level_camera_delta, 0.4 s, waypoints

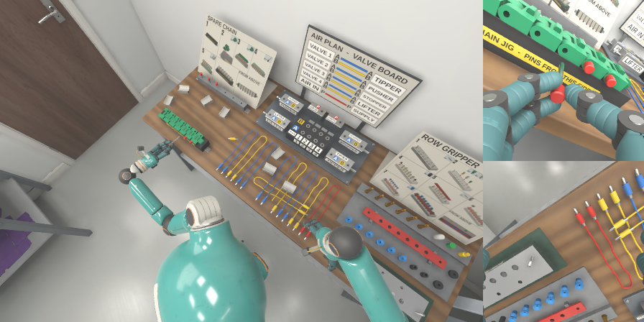R 207 817 20, 0 100 0, -35 0 94, 126, tips 0 -75 146, 12 74 147, -12 74 147. L -400 998 474, 70 15 70, 66 -51 -55, 1, tips 0 8 145, 12 -10 147, -12 -9 146. Base. Camera 1905, -5 93 36, 100 6 0

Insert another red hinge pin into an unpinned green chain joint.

R500500500 L505489506499496500499t500494497i500507497m500505498 B500500500
